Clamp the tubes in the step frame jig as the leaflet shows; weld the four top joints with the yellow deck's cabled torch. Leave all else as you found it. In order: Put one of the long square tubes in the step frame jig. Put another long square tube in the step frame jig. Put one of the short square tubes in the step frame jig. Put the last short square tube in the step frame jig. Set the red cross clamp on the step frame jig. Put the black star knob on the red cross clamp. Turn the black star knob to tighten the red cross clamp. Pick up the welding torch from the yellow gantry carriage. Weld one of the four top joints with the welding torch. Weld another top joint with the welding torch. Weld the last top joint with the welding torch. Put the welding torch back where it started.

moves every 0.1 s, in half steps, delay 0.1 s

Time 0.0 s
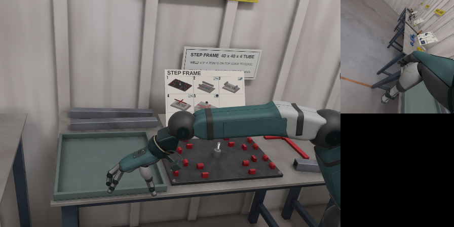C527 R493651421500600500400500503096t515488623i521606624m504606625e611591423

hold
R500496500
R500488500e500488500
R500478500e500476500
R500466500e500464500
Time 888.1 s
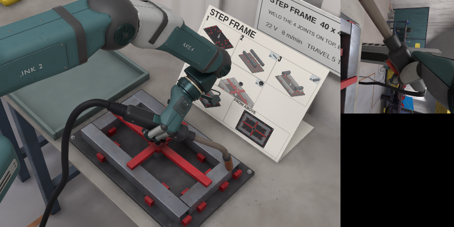C547 R490705422425566504483487402000t518528628i520538609m505540600e479613406

hold
Ri499495495
hold
Ri500496497
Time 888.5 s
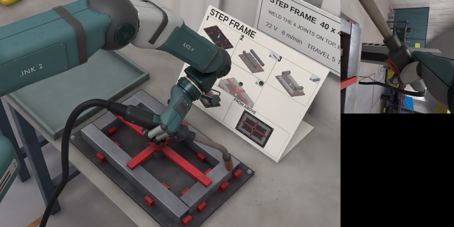C547 R491705422425566504483487402000t518528628i520537608m505540600e479613406

hold
hold
hold
hold
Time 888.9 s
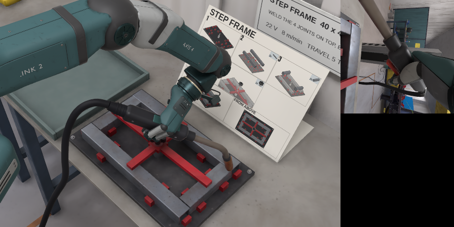C547 R490705422425566504483487402000t518528628i520537608m505540600e479613406

Ri499494493
hold
hold
hold
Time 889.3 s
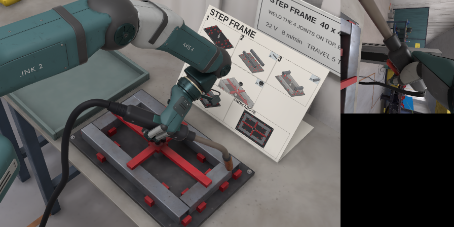C547 R490705422425566504483487402000t518527628i520537607m505540600e479613406

hold
Ri499495495
hold
hold
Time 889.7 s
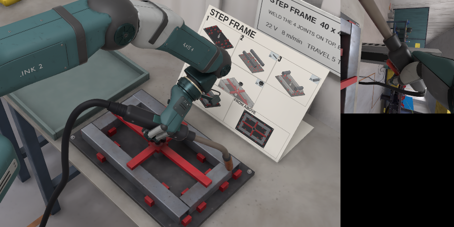C547 R491705422425566504483487402000t518528628i520537607m505540600e479613406

hold
Ri500495493
Ri499494493
hold
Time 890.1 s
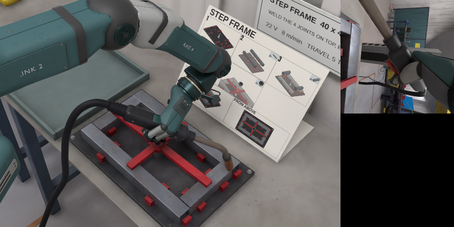C547 R491705422425566504483487402000t518527628i520537606m505540600e479613406

hold
hold
hold
Ri500495494
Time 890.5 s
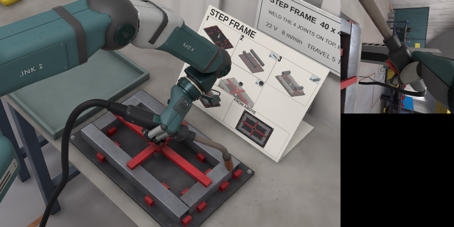C547 R491705422425566504483487402000t518527628i520536605m505540600e479613406

hold
hold
hold
Ri499495492
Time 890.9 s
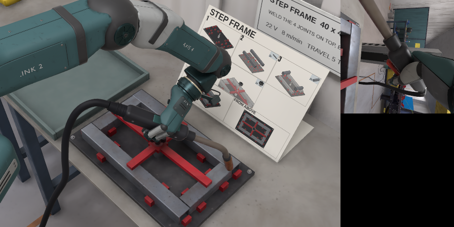C547 R491705422425566504483487402000t518527628i520536605m505540600e479613406

hold
hold
Ri499495495
hold
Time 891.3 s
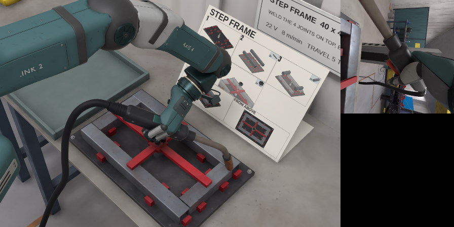C547 R491705422425566504483487402000t518527628i520536603m505540600e479613406

hold
hold
hold
hold
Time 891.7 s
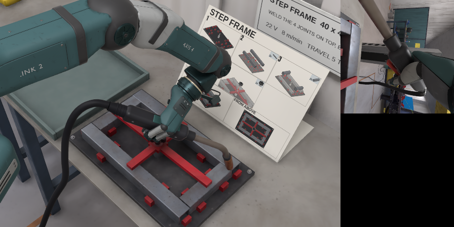C547 R491705422425566505483487402000t518527628i519536603m505540600e479613406

R502492490
R502494488
R502494490
hold
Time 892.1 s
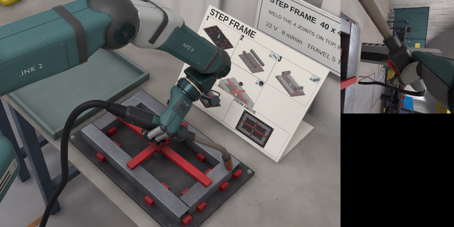C547 R490705421425566505483488402000t518527628i519536603m505540600e479612406

hold
hold
Ri500494492
hold
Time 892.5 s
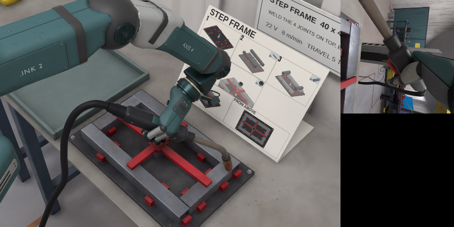C547 R490705421425566505483487402000t518527628i520536602m505540600e479612406

hold
hold
hold
hold
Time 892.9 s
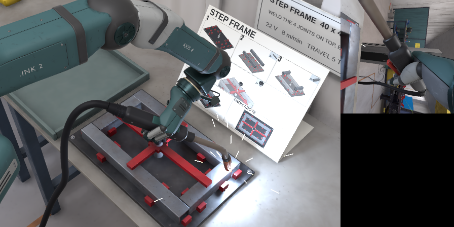C547 R490705421425566505483487402000t518526628i520536602m505540600e479612406

hold
hold
hold
R508500492
